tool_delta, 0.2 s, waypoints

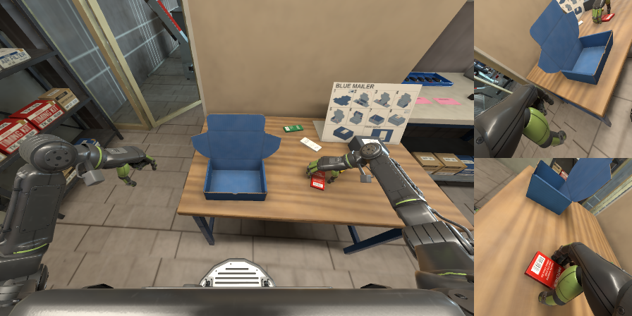R 374 609 390, 0 100 0, -93 0 38, 71, tips 15 4 125, 21 90 126, 4 89 125, -12 91 121, -27 93 108. L -305 432 291, -1 100 1, -57 0 -82, 40, tips 15 -9 124, 15 -84 126, 6 -44 74, -10 -40 66, -22 -39 60. Base. Head 0 50. Camera 623, 0 77 64, 100 0 0

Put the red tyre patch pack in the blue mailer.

R500500502501500500490t500507500i500492500m500491501r500491500l500490501 L500500500500500500499t500500500i500500499m500501500r500500500l500500500
